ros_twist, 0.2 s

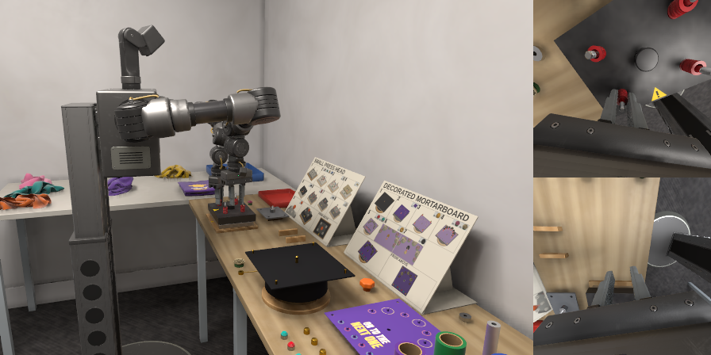R 405 -50 166, 0 0 -100, -95 -31 0, 29. L 379 237 85, 0 0 -100, -58 -81 0, 17. Base. Camera 131 -1496 611, 25 94 -23, 97 -26 1

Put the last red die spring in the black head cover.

right_twist: {linear: {x: 0.000, y: 0.000, z: 0.000}, angular: {x: 0.00, y: 0.00, z: 0.00}}
right_gripper: {position: 0.029}
left_twist: {linear: {x: 0.001, y: 0.001, z: -0.003}, angular: {x: 0.01, y: 0.00, z: 0.00}}
left_gripper: {position: 0.028}
cmd_vel: {linear: {x: 0.000, y: 0.000}, angular: {z: 0.00}}
